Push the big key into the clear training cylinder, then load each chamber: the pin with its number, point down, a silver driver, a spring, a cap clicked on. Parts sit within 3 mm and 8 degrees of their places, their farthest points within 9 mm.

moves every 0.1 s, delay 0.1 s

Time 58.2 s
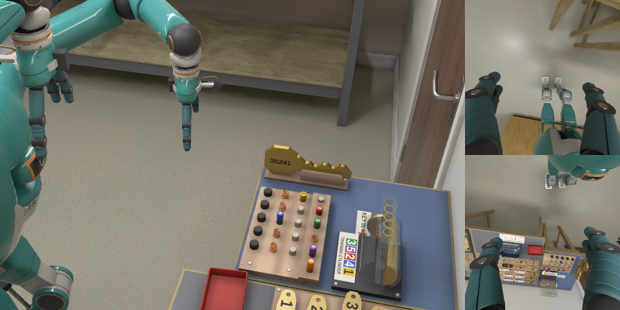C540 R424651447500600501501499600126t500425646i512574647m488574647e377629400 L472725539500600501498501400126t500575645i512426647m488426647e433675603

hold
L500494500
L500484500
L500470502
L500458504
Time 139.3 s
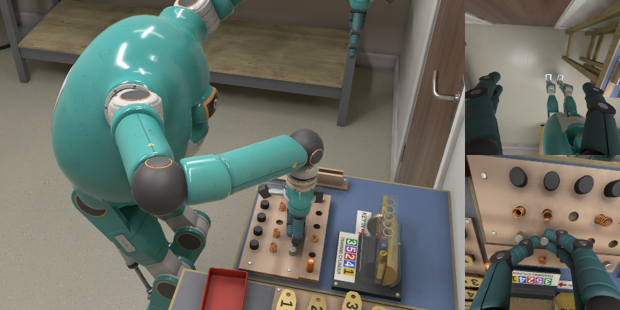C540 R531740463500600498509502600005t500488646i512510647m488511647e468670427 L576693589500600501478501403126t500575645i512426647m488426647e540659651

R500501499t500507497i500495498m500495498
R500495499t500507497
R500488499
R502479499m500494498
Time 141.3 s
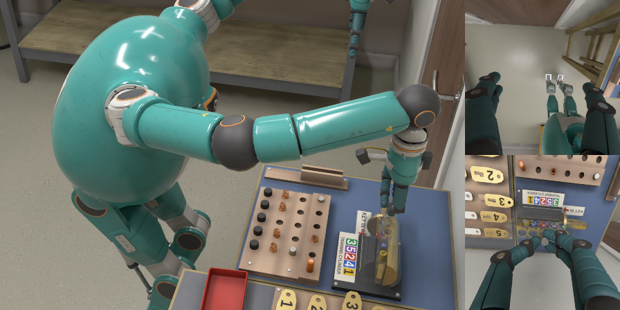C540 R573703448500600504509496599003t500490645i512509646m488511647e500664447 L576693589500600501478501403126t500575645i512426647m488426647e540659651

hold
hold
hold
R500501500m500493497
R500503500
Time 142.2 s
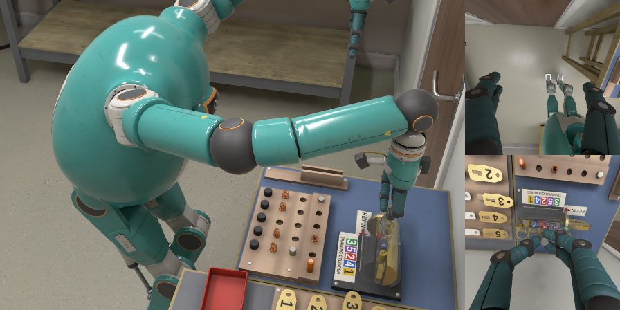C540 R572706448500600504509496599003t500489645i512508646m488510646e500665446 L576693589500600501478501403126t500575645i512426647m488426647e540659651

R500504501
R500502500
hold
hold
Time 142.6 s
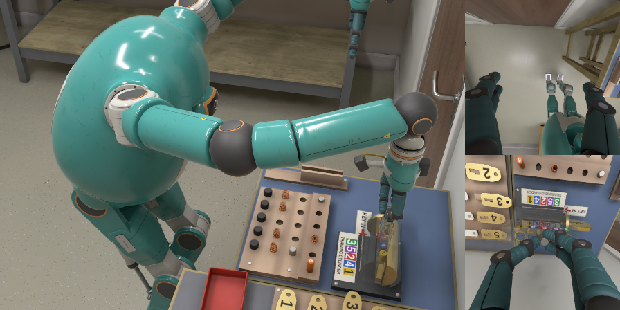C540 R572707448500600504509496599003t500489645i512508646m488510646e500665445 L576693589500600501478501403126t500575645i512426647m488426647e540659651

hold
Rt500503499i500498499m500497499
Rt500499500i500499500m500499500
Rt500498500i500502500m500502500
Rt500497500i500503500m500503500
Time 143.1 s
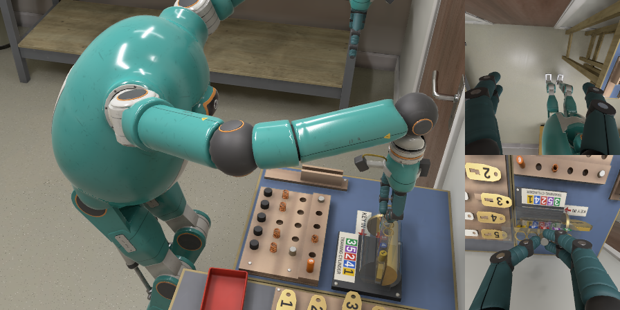C540 R572707448500600504509496599005t500488645i512509646m488511647e500665445 L576693589500600501478501403126t500575645i512426647m488426647e540659651

Rt500497500i500505500m500504500
hold
Ri500504500
Rt500499500
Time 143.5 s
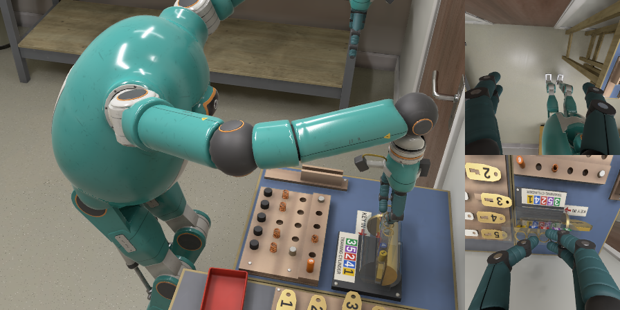C540 R572707448500600504509496599012t500485645i512513646m488515647e500665445 L576693589500600501478501403126t500575645i512426647m488426647e540659651

R498497500t500499500i500502500m500501500e497495500
R494492500
R484489502t500499500
R470491503
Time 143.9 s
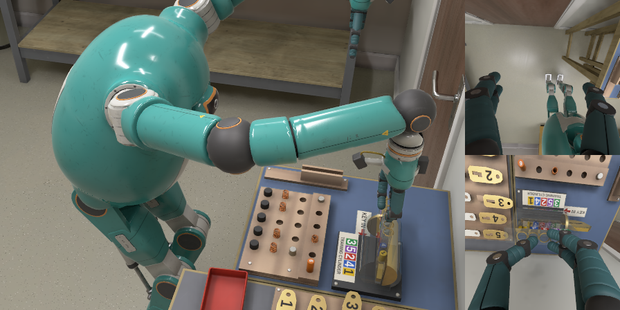C540 R569704449500600504509496600014t500484645i512515646m488515647e497663444 L576693589500600501478501403126t500575645i512426647m488426647e540659651

R458497503499500500500
R450506504
R449515505499500501500e456501476
R451522505498500501500
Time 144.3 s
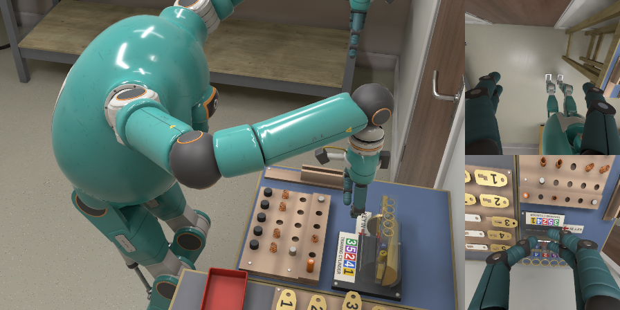C540 R550706451501600501509498600015t500484645i512515646m488515647e479663433 L576693589500600501478501403126t500575645i512426647m488426647e540659651

R456529505
R461536504499500501500
R468541503
R477543502499500501500
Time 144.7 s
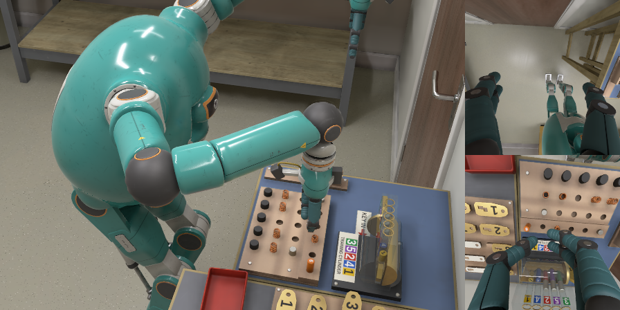C540 R533721453500600499509501600015t500484645i512515646m488515647e464667427 L576693589500600501478501403126t500575645i512426647m488426647e540659651

R486538502
R493530501500499500500
R498520500
R499510500
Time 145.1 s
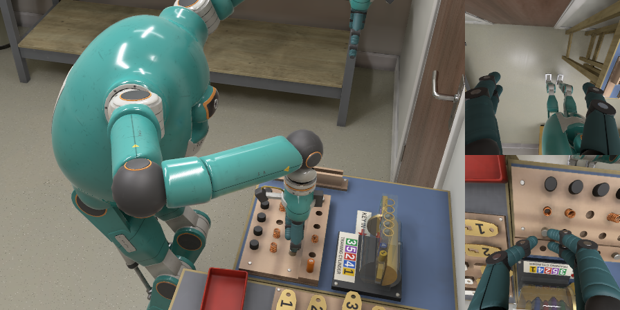C540 R529734453500600498509502600015t500484645i512515646m488515647e461670425 L576693589500600501478501403126t500575645i512426647m488426647e540659651

R500503500
R500501500
hold
hold
R500505500
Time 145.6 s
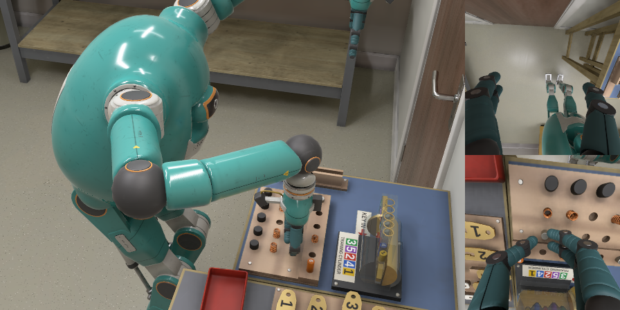C540 R529735453500600498509502600015t500484645i512515646m488515647e461670425 L576693589500600501478501403126t500575645i512426647m488426647e540659651

R500509500m500499500
R500511500t500503499i500498499m500497499
R500510500t500503500i500497500m500496500
R500507500t500504500i500496500m500495500
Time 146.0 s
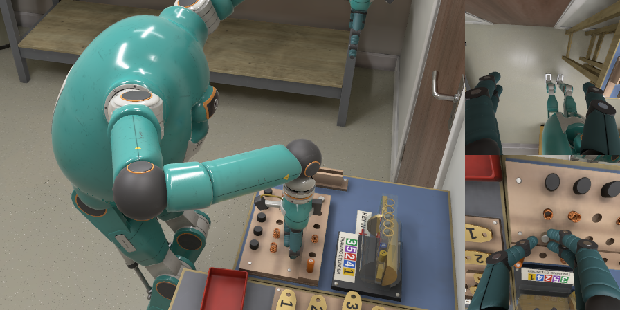C540 R529739453500600498509502600013t500485645i512515646m488514646e461671425 L576693589500600501478501403126t500575645i512426647m488426647e540659651

Rt500504500m500496500
R500501500t500504500i500496500m500498500
Rt500504500i500495500m500501500
Rt500501499i500499499m500498499
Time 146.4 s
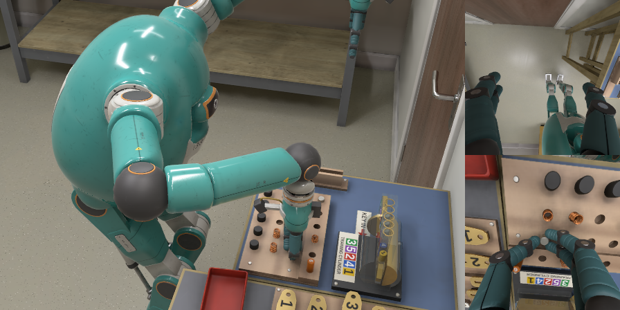C540 R529740453500600498509502600006t500488645i512512647m488511647e461671425 L576693589500600501478501403126t500575645i512426647m488426647e540659651

R500500499t500504498i500497498m500495498
R500496499t500505497i500495498m500493498
R501488500
R503478500t500505498m500496499e500493502
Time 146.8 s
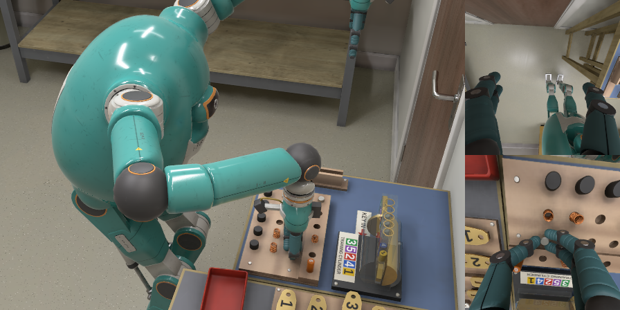C540 R529739453500600498509502600004t500489645i512511646m488509646e461671425 L576693589500600501478501403126t500575645i512426647m488426647e540659651

R505471499t500505498e501490503
R511462497i500495498
R517456496501501500500
R524456495502501500500
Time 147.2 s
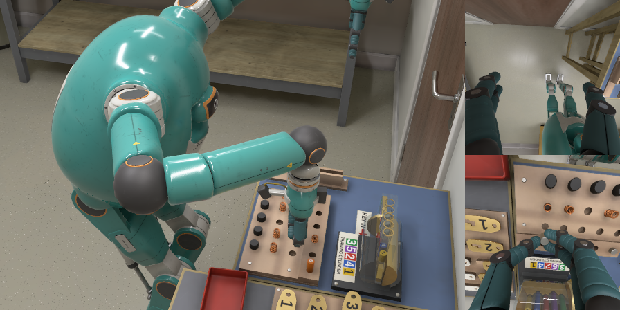C540 R532725452500600499509501600004t500489645i512511646m488509646e464667427 L576693589500600501478501403126t500575645i512426647m488426647e540659651

R530459493502500500500
R536463492
R540468492501500500500
R543474491501500500500e539490521
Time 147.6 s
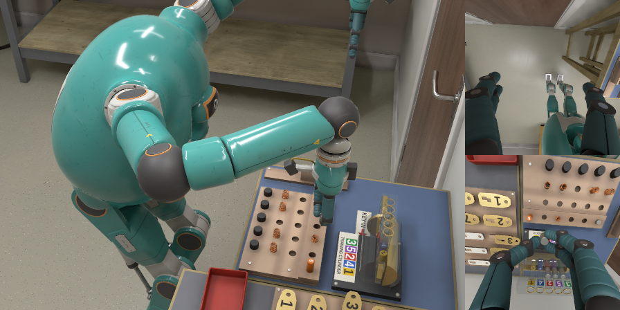C540 R546707449500600502509498600004t500489645i512511646m488509646e477663432 L576693589500600501478501403126t500575645i512426647m488426647e540659651

R545479490501500500500
R545486490
R542496491501500499500
R531506493
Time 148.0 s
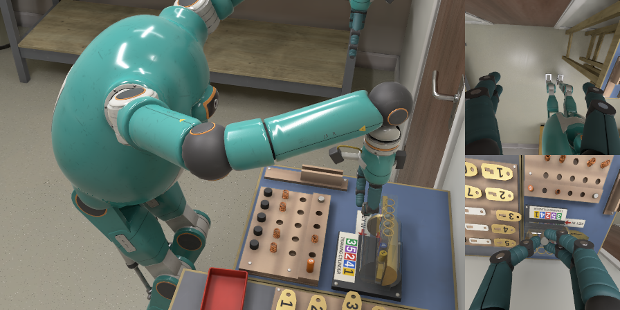C540 R564700445499600504509496600004t500489645i512511646m488509646e495662443 L576693589500600501478501403126t500575645i512426647m488426647e540658651

R518512495
R507510497
R502506498
hold
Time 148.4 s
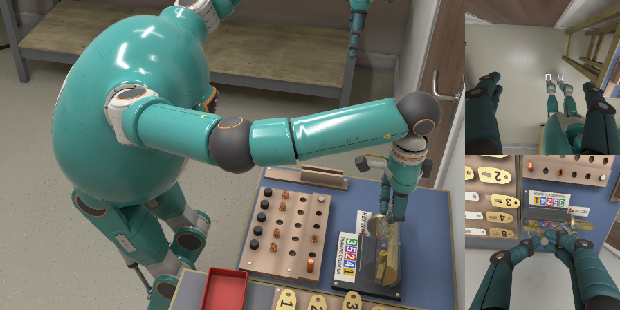C540 R571703443500600505509495600004t500489645i512511646m488509646e499664446 L576693589500600501478501403126t500575645i512426647m488426647e540658651

hold
hold
R500501500
R500503501
R500505501
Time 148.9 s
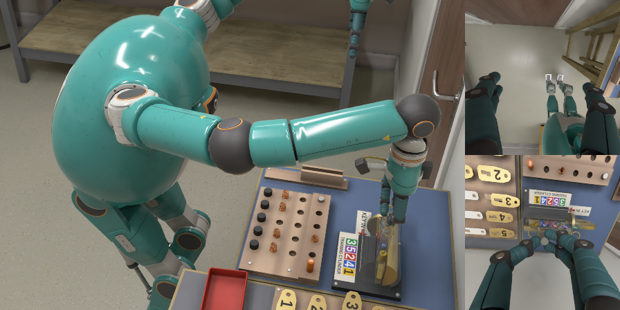C540 R571704443501600504509496600004t500489645i512511646m488509646e499664445 L576693589500600501478501403126t500575645i512426647m488426647e540658651

R500505500
R499505499
R499505500
R500504500
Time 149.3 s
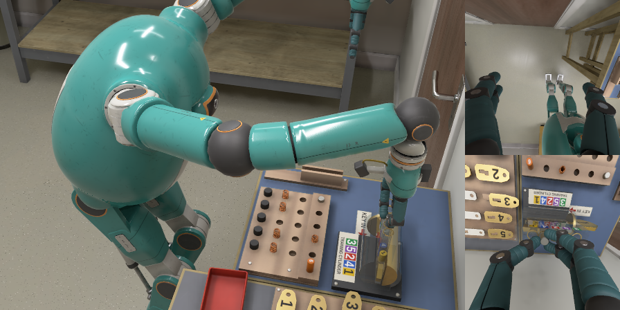C540 R571706443501600504509496600004t500489645i512511646m488509646e499665444 L576693589500600501478501403126t500575645i512426647m488426647e540658651

hold
hold
hold
Rt500503499i500497499m500498499
Rt500501500i500499500m500499500
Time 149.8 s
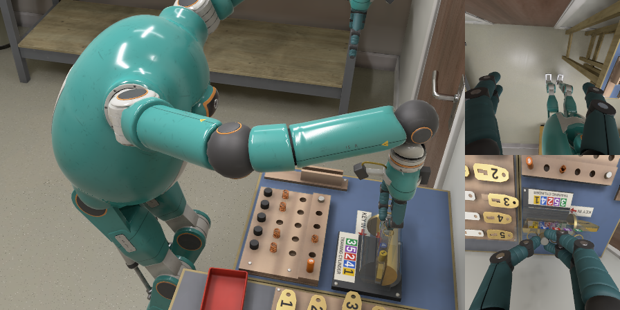C540 R571707443501600504509496600004t500489645i512511646m488509646e499665444 L576693589500600501478501403126t500575645i512426647m488426647e540658651

Rt500498500i500502500m500502500
Rt500497500i500503500m500503500
Rt500497500i500504500m500504500
hold
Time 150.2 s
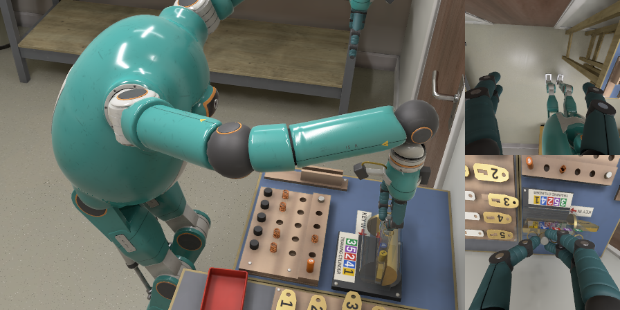C540 R571707443501600504509496600008t500487645i512513646m488511646e499665444 L576693589500600501478501403126t500575645i512426647m488426647e540658651

Rm500503500
Rt500498500
R500498500m500502500
R499494500
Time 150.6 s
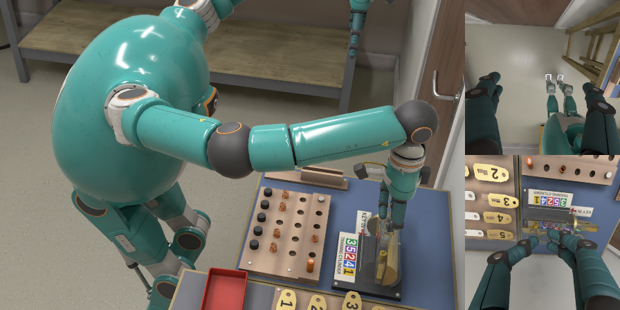C540 R571707443501600504509496600013t500485645i512515647m488514646e499665444 L576693589500600501478501403126t500575645i512426647m488426647e540658651

R496490501
R492487502
R489489502e491491496
R489492502
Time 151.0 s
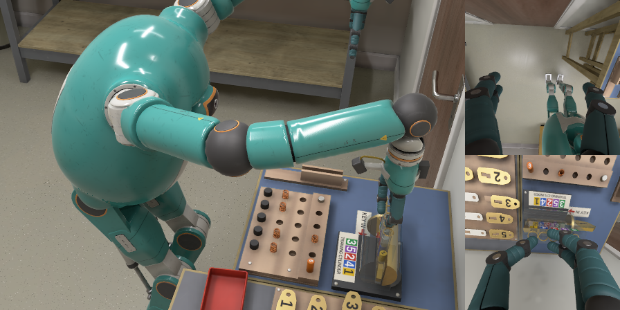C540 R569702444501600504509496600014t500484645i512515647m488515646e496663443 L576693589500600501478501403126t500575645i512426647m488426647e540659651

R492496502
hold
hold
hold
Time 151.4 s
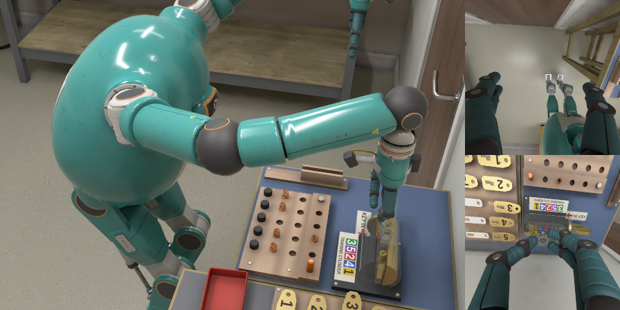C540 R566701445501600504509496600014t500484645i512515647m488515646e494662442 L576693589500600501478501403126t500575645i512426647m488426647e540659651

hold
Rt500499500i500501500m500501500
Rt500491504i500509503m500509503
Rt500476505i500527505m500528505
Rt500453503i500544503m500542503
Rt500453499i500546499m500550498
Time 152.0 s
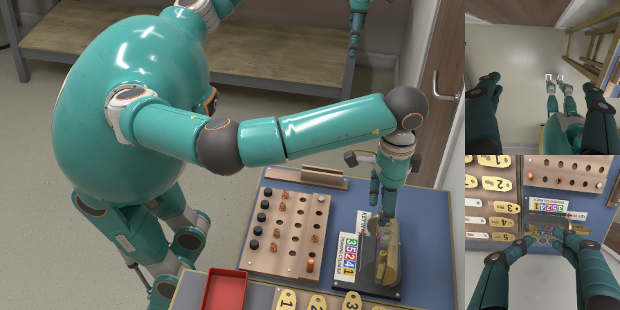C540 R566701445501600504509496600058t500463650i512537652m488537651e494662442 L576693589500600501478501403126t500575645i512426647m488426647e540659651

Rt500461495i500536495m500537495
Rt500481495i500521495
Rt500492497
hold
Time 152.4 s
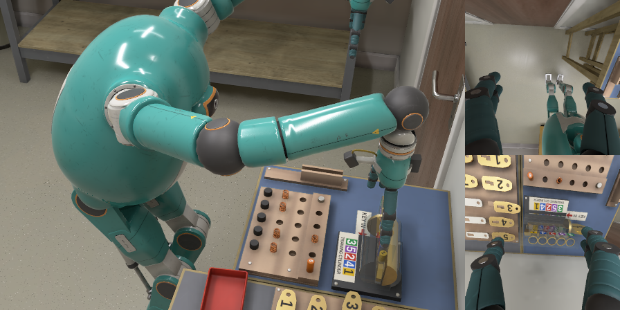C540 R566701445501600504509496600126t500426646i512572647m488573647e494662442 L576693589500600501478501403126t500575645i512426647m488426647e540659651

R499500501t500503500i500497500m500497500
R493500504t500512500i500489500m500488500
R487501508i500489500
R483502515t500510499i500490499m500489499
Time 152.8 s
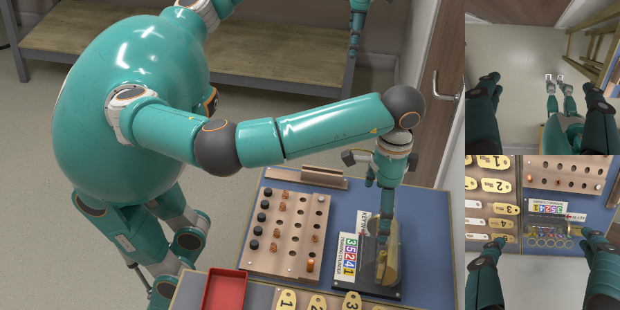C540 R563701447501600504509496600109t500437646i512563647m488562647e491662440 L576693589500600501478501403126t500575645i512426647m488426647e540659651

R482504522t500507499i500490499m500490499
R483506526t500506500i500489500m500489500
R485507528t500505500i500488500m500488500
R487508528t500506500i500488499m500487498
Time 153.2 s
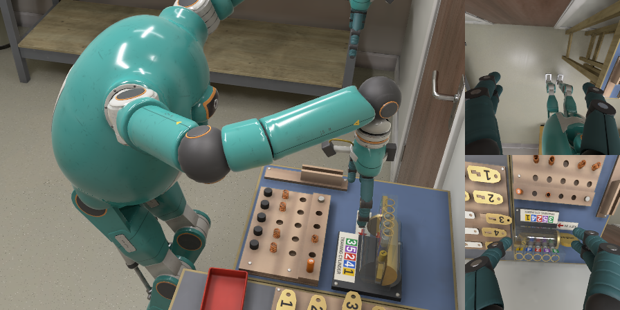C540 R557703457501600504509496600092t500443646i512552647m488552647e486662437 L576693589500600501478501403126t500575645i512426647m488426647e540659651

R488510528t500507499i500489495m500488494
R490511528t500508500i500488490m500487489e498498500
R490512528t500508500i500487485m500487486
R491514528t500509496i500488488m500489489
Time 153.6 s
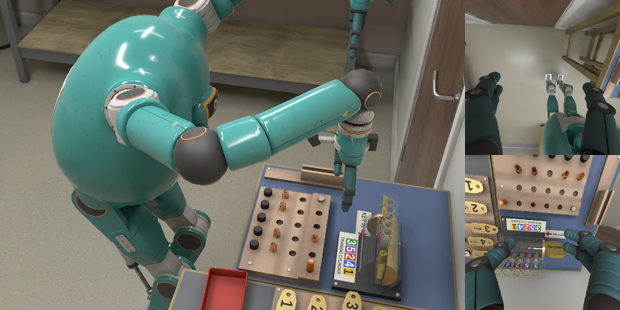C540 R552708469500600504509496600068t500451646i512536638m488535637e485661437 L576693589500600501478501403126t500575645i512426647m488426647e540659651

R492516527500500500500t500509493i500489493m500490494
R493517525t500509490i500490498m500491498
R494518524t500512487i500488499m500488499
R494521523t500511490i500495500m500495500
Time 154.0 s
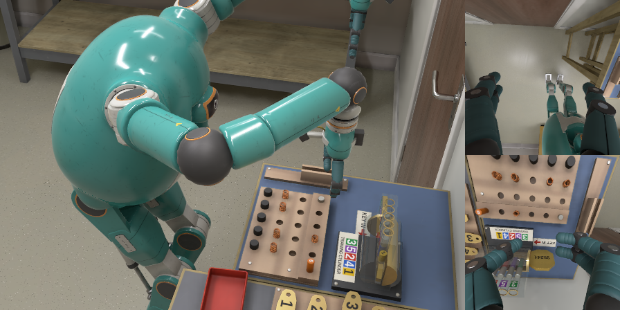C540 R549715480501600503509497600043t500464636i512523631m488523631e487663437 L576693589500600501478501403126t500575645i512426647m488426647e540659651

R494523522t500509494i500495500m500495500
R495525520t500507498i500496500m500497500e507503503
R496527517t500506500
R497528513t500508500
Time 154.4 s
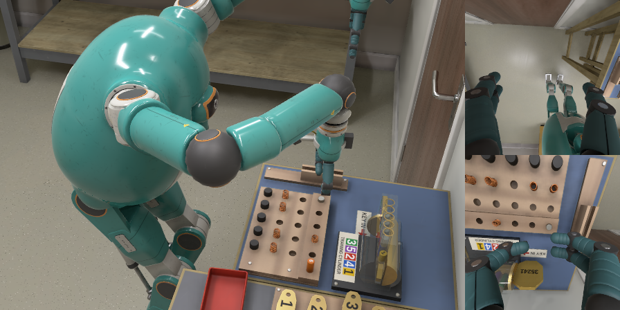C540 R547726489501600503509497600027t500474630i512518631m488518630e491665438 L576693589500600501478501403126t500575645i512426647m488426647e540658651

R498530510i500499500
R499527506t500505500
R499524503t500500499
R500515501t500501499i500498499m500498499
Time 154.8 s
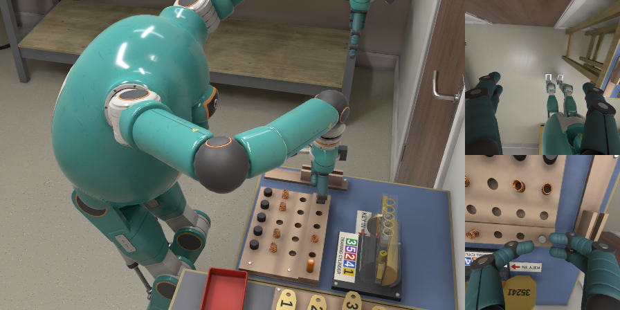C540 R547738492500600503509497600020t500480630i512517631m488517630e494670439 L576693589500600501478501403126t500575645i512426647m488426647e540658651

R500506500t500502500i500501500m500499500
R500501500t500502500i500499500
Rt500504499i500498499m500498499
Rt500501500i500501500m500501500
R500500500i500501500
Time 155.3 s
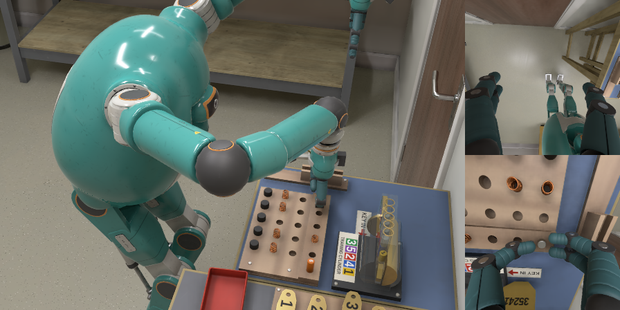C540 R547739492500600503509497600017t500483629i512516630m488516630e494670439 L576693589500600501478501403126t500575645i512426647m488426647e540658651

Rm500501501
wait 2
R500502500
R500504500
R500505500
R500505500
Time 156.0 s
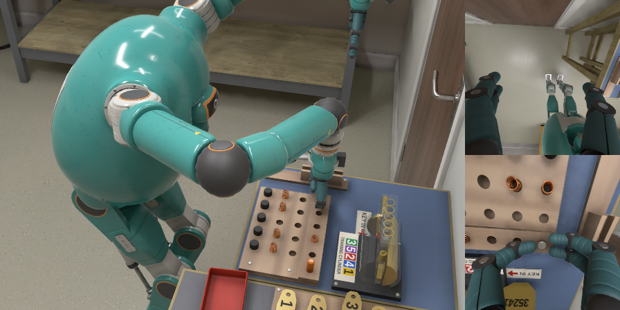C540 R547740492500600503509497600018t500482629i512517630m488517631e494671438 L576693589500600501478501403126t500575645i512426647m488426647e540658651

R500505500
R500505500
R501505500
R500505500
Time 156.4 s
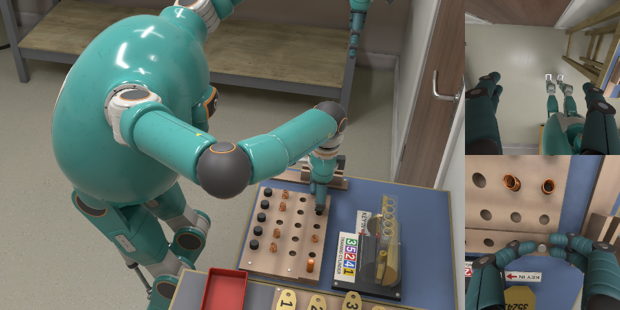C540 R547743492500600503509497600018t500482629i512517630m488517631e494672438 L576693589500600501478501403126t500575645i512426647m488426647e540658651

R500500500
Rt500499501
hold
Rt500499501
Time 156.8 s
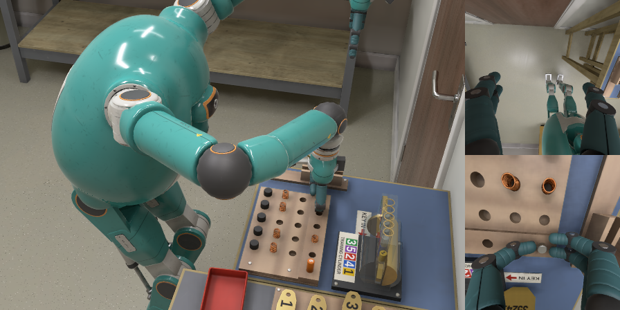C540 R547743492500600503509497600018t500482629i512517630m488517631e494672438 L576693589500600501478501403126t500575645i512426647m488426647e540658651

hold
Rt500499501
hold
R500499500t500499501
R501498500t500502501i500498500m500498500
Rt500505500i500496500m500495500
R500499500
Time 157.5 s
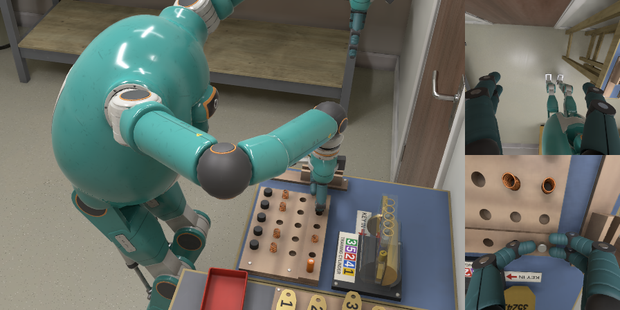C540 R547742492500600503509497600015t500483630i512516630m488515631e494672439 L576693589500600501478501403126t500575645i512426647m488426647e540658651

Rt500505499i500495500m500495500
Ri500496500m500495500
Rt500498500i500496500m500495500
Ri500495501m500500499
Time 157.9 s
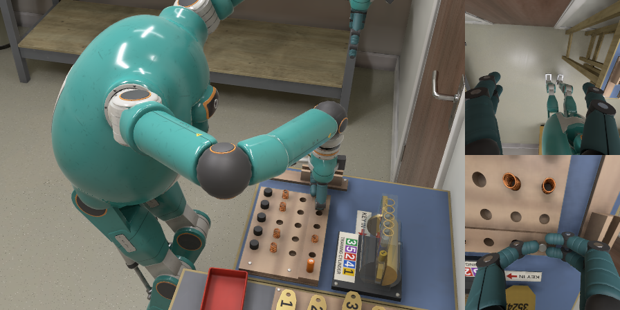C540 R547742492500600503509497600008t500486630i512511630m488511631e494672438 L576693589500600501478501403126t500575645i512426647m488426647e540658651

hold
Ri500495500m500501499
Rt500502499i500500499m500498500
Rt500503499i500500499
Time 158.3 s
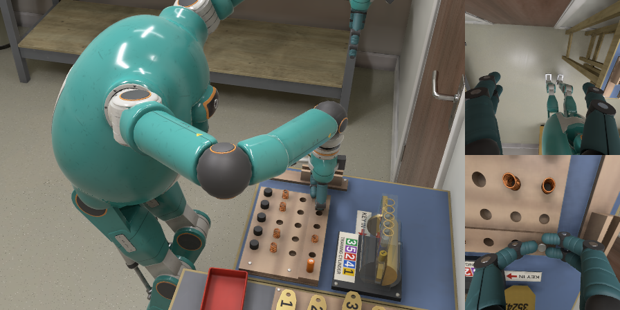C540 R547742492500600503509497600007t500485629i512506631m488511630e494672438 L576693589500600501478501403126t500575645i512426647m488426647e540658651

Rt500506500i500498500m500495500
Rt500501500i500500501m500499500
Ri500499500m500498499
Rt500501498m500498498
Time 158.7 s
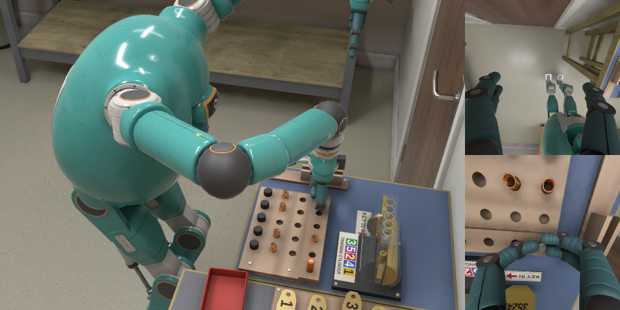C540 R547742492500600503509497600006t500486630i512506631m488511632e494672438 L576693589500600501478501403126t500575645i512426647m488426647e540658651

R500498500
R500495500t500503499i500499499m500497498
R500494500
hold
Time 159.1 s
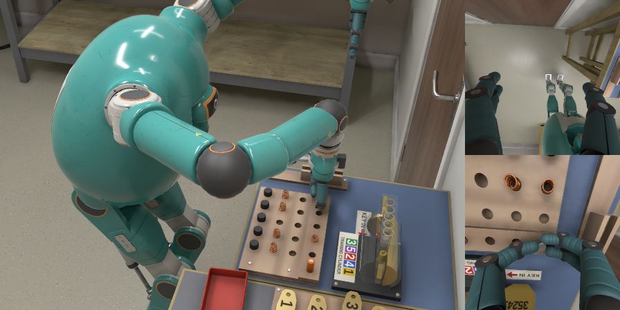C540 R547740492500600503509497600005t500486630i512505630m488511631e494671438 L576693589500600501478501403126t500575645i512426647m488426647e540658651

hold
hold
R500495500
R501488499
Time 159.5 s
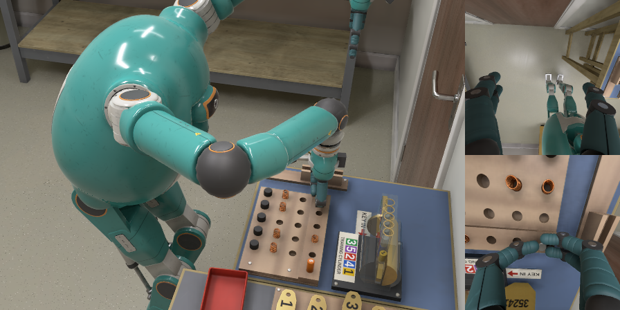C540 R547740492500600503509497600005t500486630i512505630m488511631e494671438 L576693589500600501478501403126t500575645i512426647m488426647e540658651

R502479497
R503472494
R505464488
R508459481
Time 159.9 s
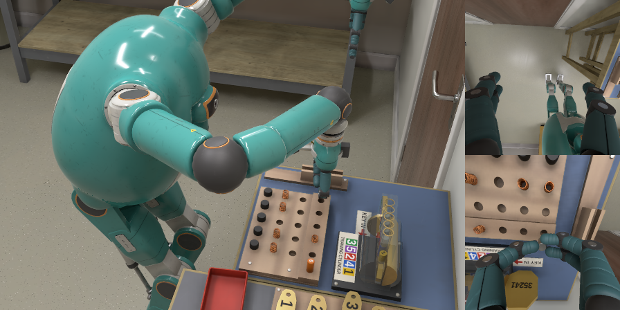C540 R548728489501600503509497600005t500486630i512505630m488511631e492667438 L576693589500600501478501403126t500575645i512426647m488426647e540658651

R512459474e492487500
R514463469e494488501
R516468464e497493501
R517472461e499496501
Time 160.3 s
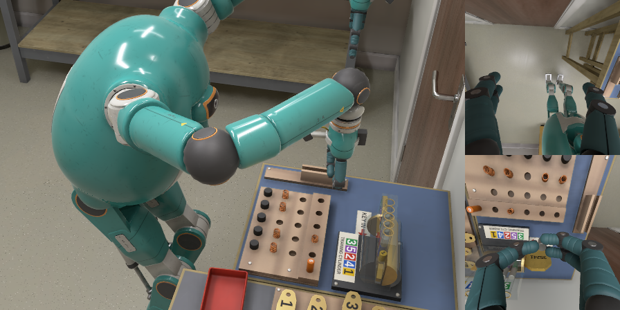C540 R554712476500600504509496600005t500486630i512505630m488511631e489663438 L576693589500600501478501403126t500575645i512426647m488426647e540658651

R518477459e502495503
R519480457
R520485456
R520489455
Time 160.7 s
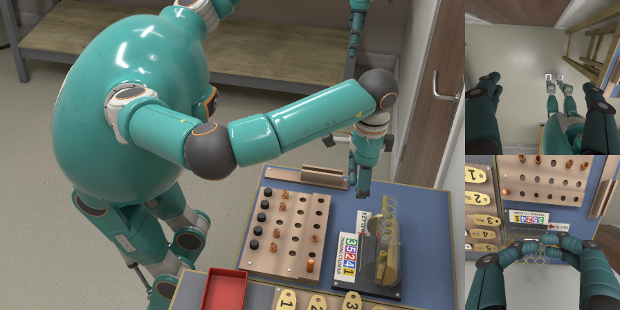C540 R561703458500600505509495600005t500486630i512505630m488511631e491662440 L576693589500600501478501403126t500575645i512426647m488426647e540658651

R519495457
R516501461
R512508472499500500500
R507513484
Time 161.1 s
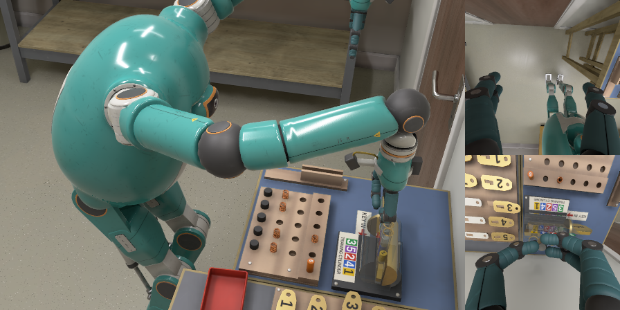C540 R568703442500600504509496600005t500486630i512505630m488511631e496664443 L576693589500600501478501403126t500575645i512426647m488426647e540658651

R504511493
hold
R500501500
hold
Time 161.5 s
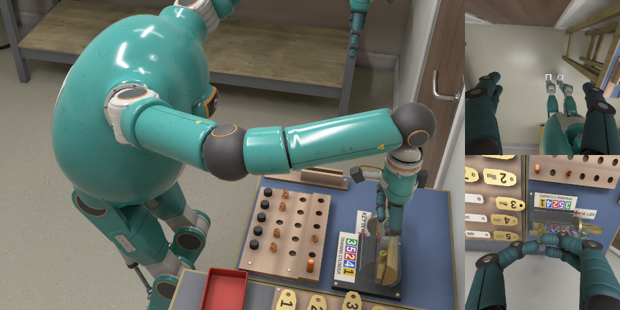C540 R569706440500600504509496600005t500486630i512505630m488511631e497665443 L576693589500600501478501403126t500575645i512426647m488426647e540658651

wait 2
R500501500
R500503500
R500505500
R500506500
